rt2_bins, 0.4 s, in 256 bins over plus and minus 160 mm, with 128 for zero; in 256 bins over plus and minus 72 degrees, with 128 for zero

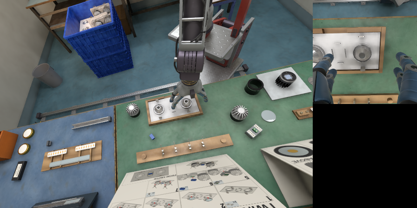R 653 222 67, 0 0 -100, -78 62 0, 126, tips 19 -74 147, 18 73 146, -18 73 146, -18 -73 146. Base. Camera 926 407 655, -25 -43 -87, -66 73 -17

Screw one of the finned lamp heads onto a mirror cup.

0 124 136 135 128 128 129 25 128 138 128 128 121 128 128 121 128 128 135 128 128 128 128
